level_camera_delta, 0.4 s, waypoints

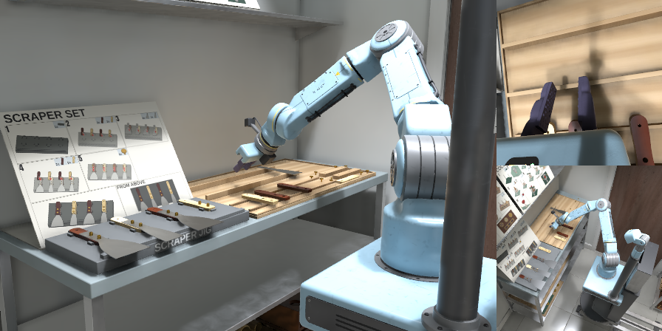R -6 283 1373, -54 71 45, 64 0 77, 32. Base. Camera 363, 0 20 98, 100 0 0

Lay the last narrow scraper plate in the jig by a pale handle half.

R563500646500500500500
